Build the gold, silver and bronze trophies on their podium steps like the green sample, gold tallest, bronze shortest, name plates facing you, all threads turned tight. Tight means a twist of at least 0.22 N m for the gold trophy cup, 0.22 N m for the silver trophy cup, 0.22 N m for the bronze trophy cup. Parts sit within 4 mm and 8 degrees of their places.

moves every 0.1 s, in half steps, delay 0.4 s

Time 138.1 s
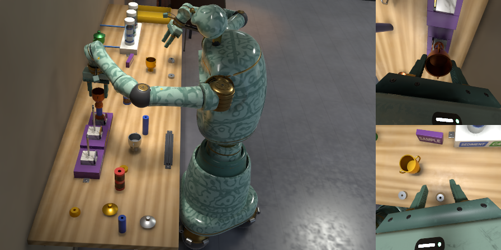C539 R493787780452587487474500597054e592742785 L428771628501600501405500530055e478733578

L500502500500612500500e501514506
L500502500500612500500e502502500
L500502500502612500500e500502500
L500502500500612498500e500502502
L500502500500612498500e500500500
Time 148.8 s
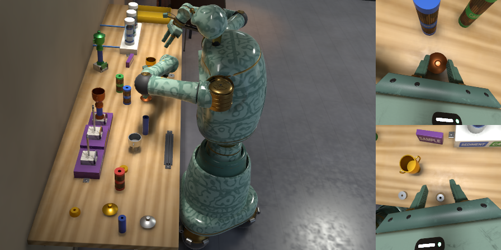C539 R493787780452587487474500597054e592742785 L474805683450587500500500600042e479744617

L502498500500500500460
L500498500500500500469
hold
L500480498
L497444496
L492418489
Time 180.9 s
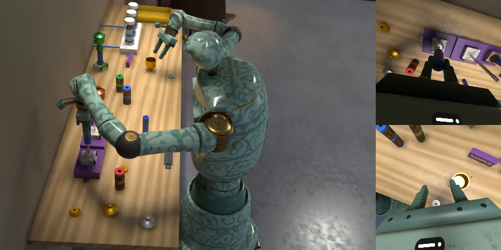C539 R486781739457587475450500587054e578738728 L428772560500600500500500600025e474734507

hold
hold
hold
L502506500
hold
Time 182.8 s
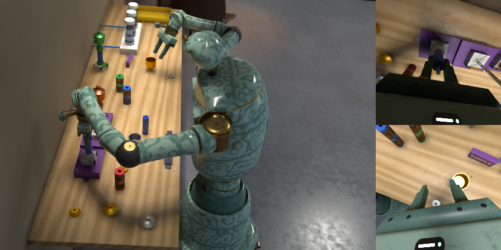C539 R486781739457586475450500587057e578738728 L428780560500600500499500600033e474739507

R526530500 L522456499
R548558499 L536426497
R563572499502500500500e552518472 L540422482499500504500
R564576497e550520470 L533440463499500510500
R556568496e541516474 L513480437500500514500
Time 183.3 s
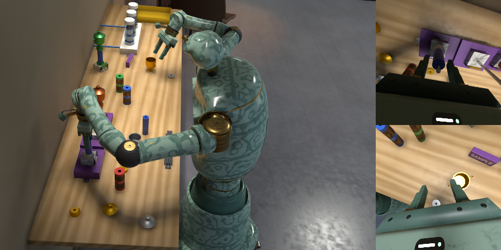C539 R488784739457587475450500586057e580738727 L430777560500600500499500600044e475736505

R544552498e529514479 L496516418501500518500
R524528498e515506490 L489534411499500522500
L487538413499500522500
R502500500 L487538413499500522500
L487538413499500522500
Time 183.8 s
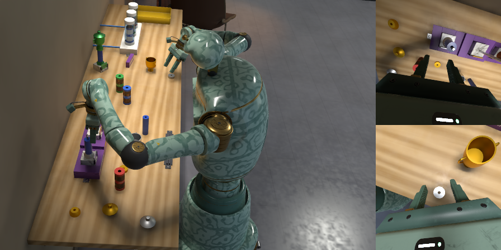C539 R504803738457587475450500586057e591743720 L436767548488599500499500600044e483732491

L487536413499500522500
L487536413499500522500
L487538415499500522500
L488536419499500520500
L489528429501500518500
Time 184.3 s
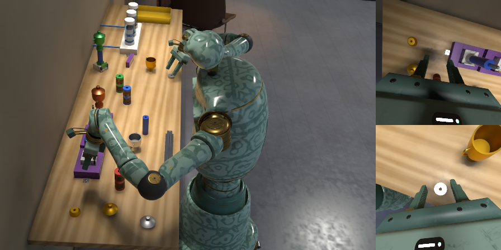C539 R505804738457587475450500586057e592743720 L432777523467594500499500600044e499745474

L494520446500500514500
L498510472499500508500
hold
hold
hold
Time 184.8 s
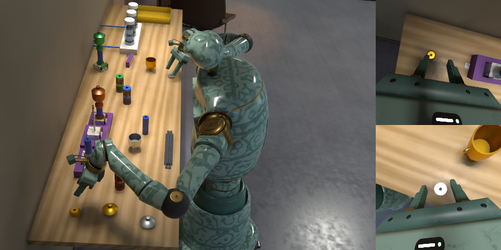C539 R505804738457587475450500586057e592743720 L429786503451587500500500600044e516750465

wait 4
R500502502
R502516502
R503530504
R503532504
R502526502
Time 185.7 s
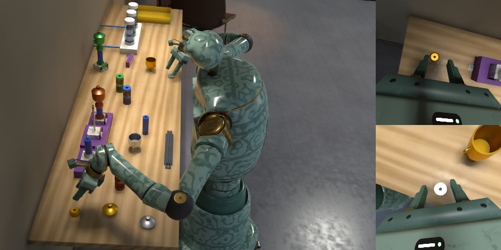C539 R505804738457587475450500586057e592743720 L429786502450587500500500600044e517750465

R502514502
hold
hold
hold
hold
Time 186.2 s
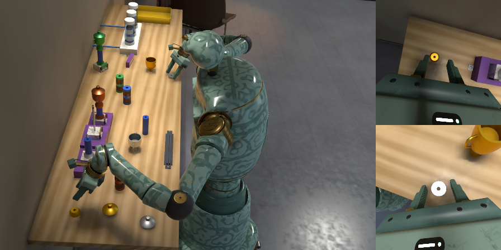C539 R505811738457587475450500586057e591745721 L429786502450587500500500600044e517750465

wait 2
R500500500500500500460
R500500500500500500460
R500500500500500500460
R502500500500500500490
R500480498500500500490
R495444493500500500490e506488497
R484424476e506484497
R467424454e495482505
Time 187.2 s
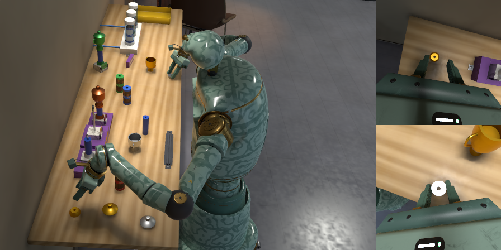C539 R505811738457587475450500586035e591745721 L429786502450587500500500600044e517750465

R450440435498500500500e484488513
R442462422e474498518 L500500500
R439474418e463502522
R439478416e453498527
R441478414e446500528
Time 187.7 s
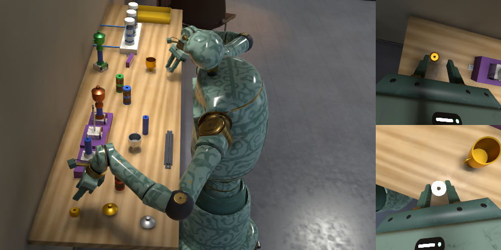C539 R500796731457587476450499587035e590741721 L429786502450587500500500600044e517750465

R444478411e433498528
R444478411500500500500e427498529
R444478411e419496528
R450478410
R452478408
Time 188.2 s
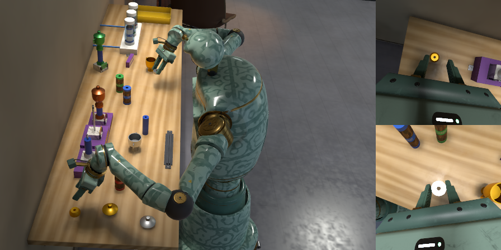C539 R483789708457587475450500587035e576740729 L429786502450587500500500600044e516750465

R452478406
R454476406
R456476405
R458476405
R462478405e385476473
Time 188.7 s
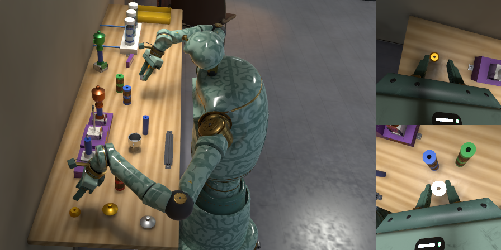C539 R468783683457587475450500586035e549738735 L429786502450587500500500600044e516750465

R461478403e385470460
R463478402
R467478402
R469476399
R471476399
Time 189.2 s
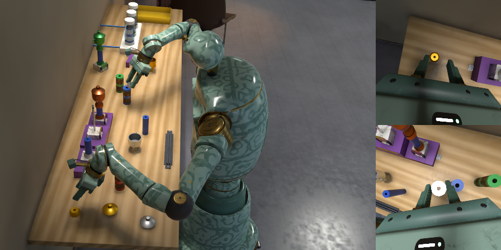C539 R455777656457587475450500587035e516732728 L429786502450587500500500600044e516750465

R473478399
R473478399
R477476398
R479476398
R479476398e455474403
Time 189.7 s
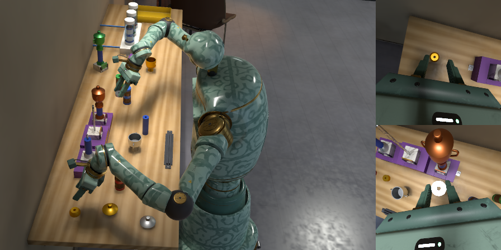C539 R446771629457587475450500587035e489726708 L429786502450587500500500600044e516750465

R481478398
R483478397
R485478397
R487476397
R489476397
